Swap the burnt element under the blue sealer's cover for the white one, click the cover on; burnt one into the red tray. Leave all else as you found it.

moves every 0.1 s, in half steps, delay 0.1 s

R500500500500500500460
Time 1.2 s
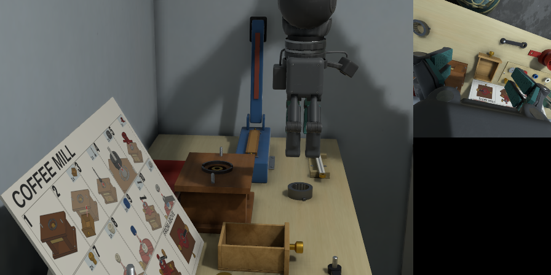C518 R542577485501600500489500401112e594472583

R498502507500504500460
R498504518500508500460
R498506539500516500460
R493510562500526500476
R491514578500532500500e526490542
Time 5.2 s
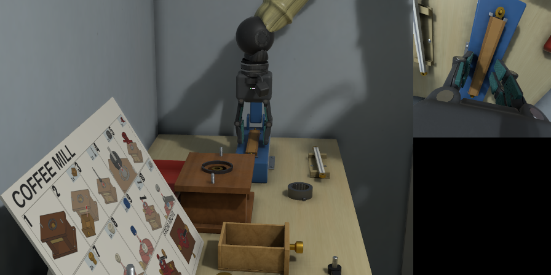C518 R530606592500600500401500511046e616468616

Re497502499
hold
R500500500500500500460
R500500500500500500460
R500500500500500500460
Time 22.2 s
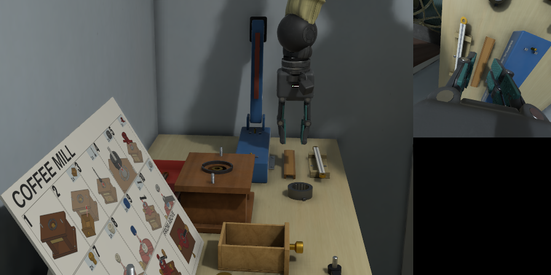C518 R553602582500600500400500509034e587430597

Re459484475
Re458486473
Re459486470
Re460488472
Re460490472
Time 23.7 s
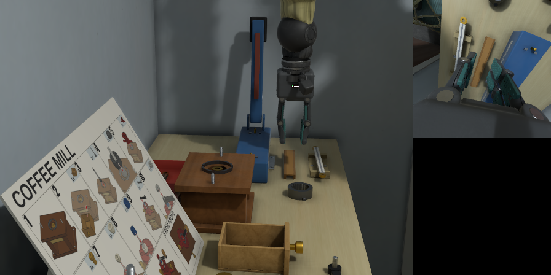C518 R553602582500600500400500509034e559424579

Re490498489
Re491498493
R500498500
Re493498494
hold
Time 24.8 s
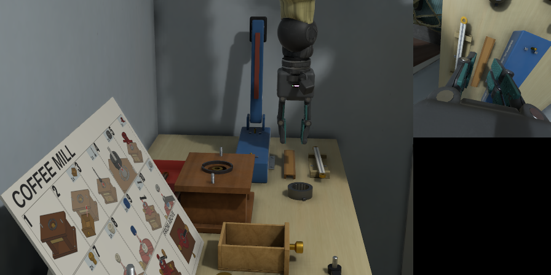C518 R554601582500600500400500509034e556423575

R568502528
R563516526e480526482
R545532517e470544481
R521536511e472544481
R508528504e479534484
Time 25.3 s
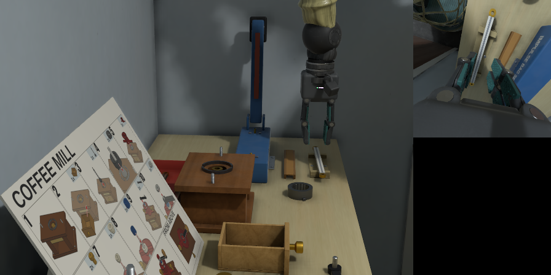C518 R568606588500600500400500508034e551432570

R502514499e490518489
R502506499e495508493
Re499502498
hold
hold
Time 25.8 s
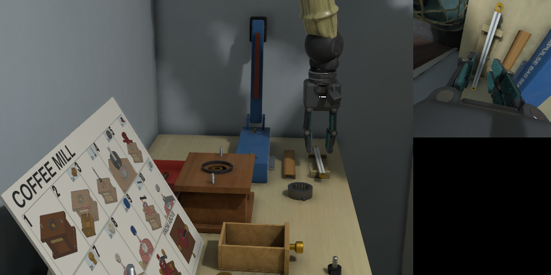C518 R569609589500600500400500508034e549434568

hold
R500506500
R500514500
R501520497e486524492
R501522497e485528493
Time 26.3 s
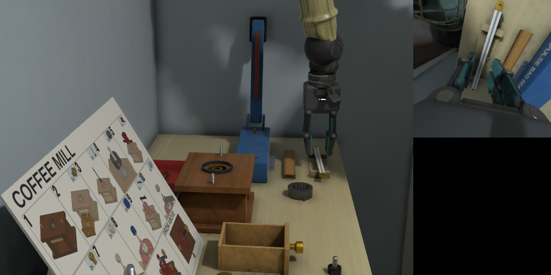C518 R569612588500600500400500508034e547437568

R502520499e487524494
R502516499e492518495
Re496510495
R500500500e499502498
Re500500500
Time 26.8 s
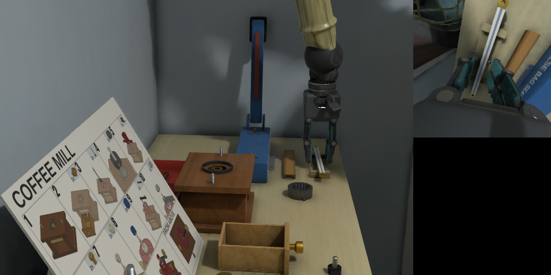C518 R569615588500600500400500508034e545441567

R500500500497498499466e500500500
hold
R500500500500500500500
hold
R499498498
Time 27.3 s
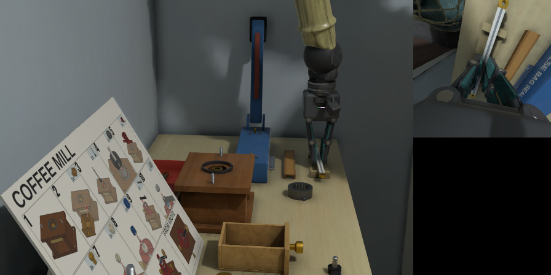C518 R569615588501600499400501508011e545442566

R500488500
R500472500
R500448500
R494434500500502500500
R474440503
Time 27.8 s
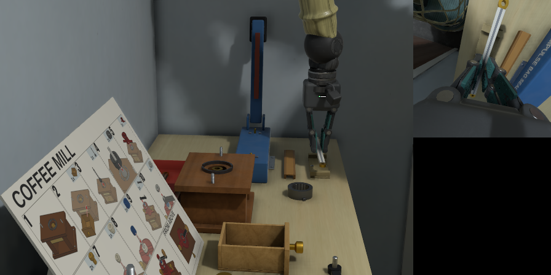C518 R568605588500600500400500508011e552430570

R450458508
R421480512500502500500
R403494515500504500500
R399498514
R401498515
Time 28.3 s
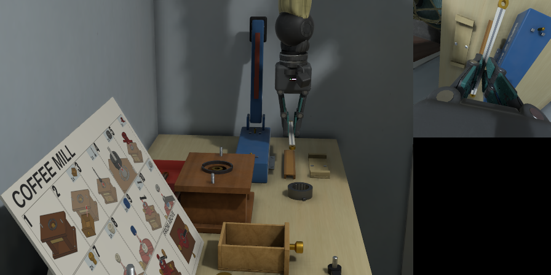C518 R550600591501600500401501510011e558422588

R413500513501502502500
R429500509e498516546
R455504504
R479510501
R494510500
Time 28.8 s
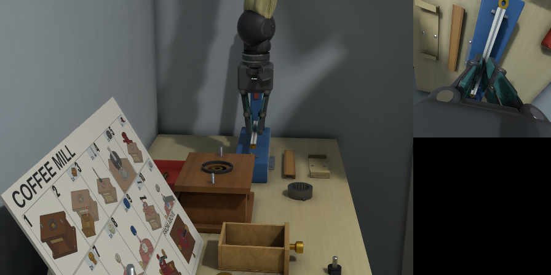C518 R531601594501600500401501511011e558426604

R497504499
hold
hold
hold
hold
R502504499
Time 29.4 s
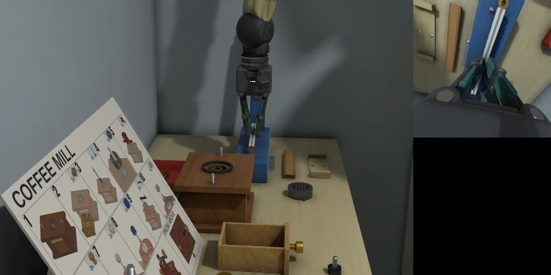C518 R531602594500600500401500511011e557427604

R503510501497502499500
R501512502
R500512500
R501512497
R499512498
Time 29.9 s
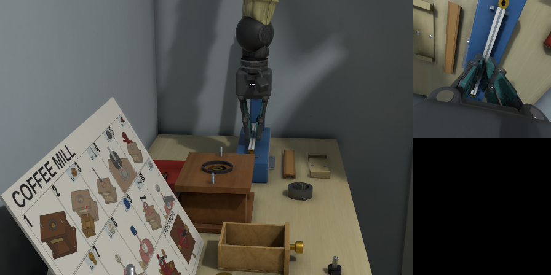C518 R531605594501600499401501512011e556430605

R500512500
R500512500
hold
hold
hold
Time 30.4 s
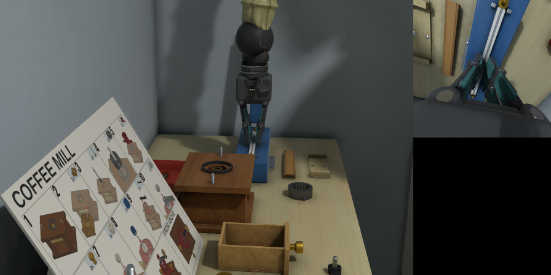C518 R531607594501600499401501512011e554431604

R500500500500500500515
hold
hold
hold
R500496500
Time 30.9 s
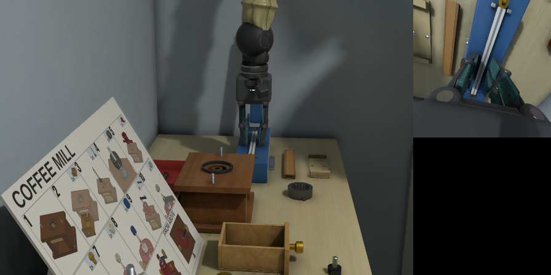C518 R531607594501600499401501512026e554431604

R500488500
R504478499500500500514
R513474495
R527476492
R551486488
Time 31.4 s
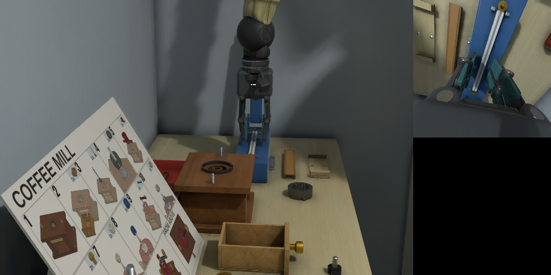C518 R532603594501600499401501512041e557428604

R570496482
R576506480502500499500
R568512483
R546530487
R524546495500500500500
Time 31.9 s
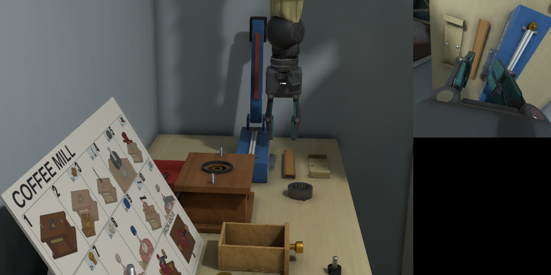C518 R550603589501600500401501512040e554426586

R508542499
R502526499
R502512499
R502506499
hold
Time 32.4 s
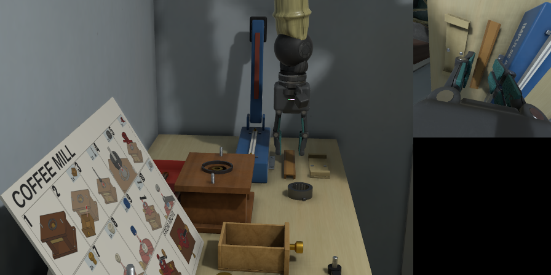C518 R552611589500600500401500512040e549433582

hold
hold
hold
hold
R500508500e493510488
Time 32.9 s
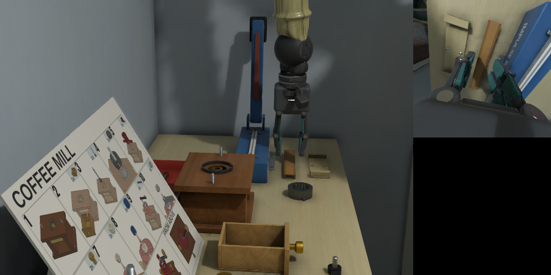C518 R552611589500600500401500512040e549433582

R500518500e487520483
R500526500
R500528500
R500524500
R500518500
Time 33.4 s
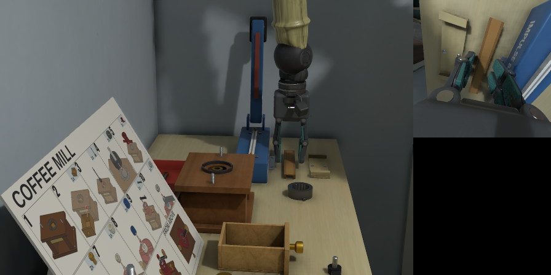C518 R552617589501600500401501512040e545440578

R500508500
R502502499
R502500499
R500500500500500500460
hold
